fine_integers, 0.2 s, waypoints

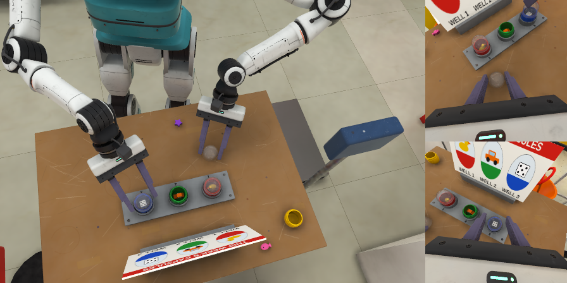R 629 91 85, 46 36 -81, 62 -79 0, 57. L 454 268 24, 54 -11 -84, -20 -98 0, 49. Base. Camera 835 212 925, -42 6 -91, -5 99 9
62879,9109,8461,-26537,-9217,-8652,5730,45444,26789,2440,29417,-3018,8770,4911,0,0,0

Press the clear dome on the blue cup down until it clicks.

62881,9110,8862,-26556,-9228,-8560,5730,45478,26779,2499,29435,-2990,8794,4596,43,-4,3
